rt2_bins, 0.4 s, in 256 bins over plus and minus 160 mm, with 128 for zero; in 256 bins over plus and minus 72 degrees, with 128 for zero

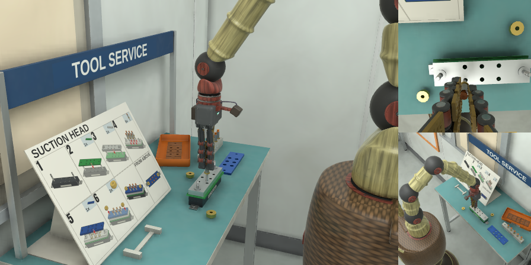R 506 -27 118, -1 0 -100, 12 -99 0, 8. Base. Camera 45 985 605, 41 -85 -34, -90 -44 3

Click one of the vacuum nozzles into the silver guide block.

0 128 127 128 128 128 128 254 128 128 128
